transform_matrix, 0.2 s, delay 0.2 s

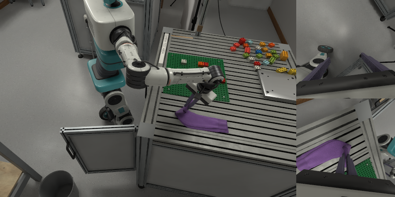R 259 -562 1028, -10 21 -97, -38 90 23, 7. L 235 331 623, 0 1 -100, 92 40 0, 128. Base. Camera -195 -1000 1790, 29 56 -77, 91 -40 5
right matrix: -0.921 -0.378 -0.098 0.259 -0.390 0.898 0.205 -0.562 0.011 0.227 -0.974 1.028; gripper: 0.007
left matrix: -0.396 0.918 -0.003 0.235 0.918 0.396 0.006 0.331 0.006 0.000 -1.000 0.623; gripper: 0.128
base: 0.000 0.000 0.000

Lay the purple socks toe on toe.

right matrix: -0.884 -0.447 -0.137 0.263 -0.467 0.846 0.257 -0.585 0.001 0.291 -0.957 0.988
left matrix: -0.396 0.918 -0.002 0.235 0.918 0.396 0.006 0.331 0.007 0.000 -1.000 0.623
